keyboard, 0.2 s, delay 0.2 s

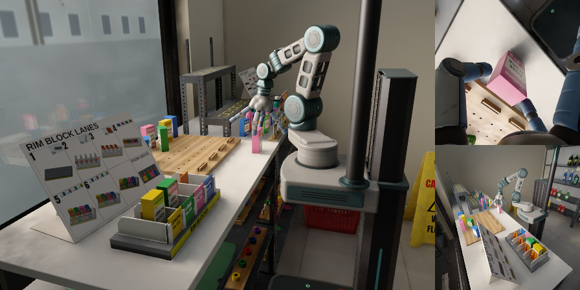R 164 418 1479, -16 99 6, -35 0 -94, 72, tips 0 -45 157, 124 0 138, 0 45 157, -124 0 138. Base. Camera 1395, -1 31 95, 100 4 0

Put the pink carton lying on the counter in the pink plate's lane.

> x15 thumb 0 1 -1 middle 0 -3 -1
